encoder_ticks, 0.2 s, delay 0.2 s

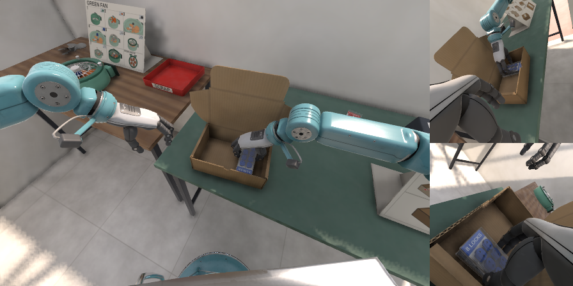R joints 68 53 -76 117 64 -51 -6, 459 -146 39, 10 -7 -99, 39 92 -3, 48, tips 16 14 124, 21 77 125, 4 77 126. L joints 93 55 -85 118 95 -55 -12, 446 133 154, -3 -1 -100, -31 95 0, 57, tips 15 -11 125, 21 -83 126, 4 -83 125. Torso joints 250. Base. Camera 166 -7 513, 60 -6 -80, -9 -100 0
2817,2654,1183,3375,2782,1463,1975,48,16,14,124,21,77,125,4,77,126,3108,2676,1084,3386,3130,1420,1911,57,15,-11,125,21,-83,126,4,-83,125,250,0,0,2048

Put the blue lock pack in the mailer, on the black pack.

2805,2650,1178,3360,2773,1477,1966,47,17,13,124,21,77,125,4,77,125,3108,2676,1084,3385,3130,1420,1911,57,15,-11,125,21,-83,126,4,-83,125,250,0,0,2048
